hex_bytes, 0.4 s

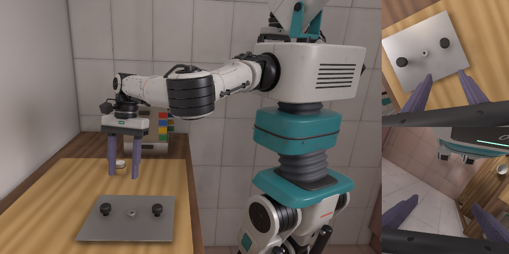R 348 68 1094, 0 100 0, -89 0 -46, 128. L -187 356 658, -4 98 -17, -97 0 23, 62. Base. Camera 460, 1 30 95, 100 -4 0

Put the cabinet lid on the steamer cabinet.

800800800800800800000BB186E99F89283F50F834800800800
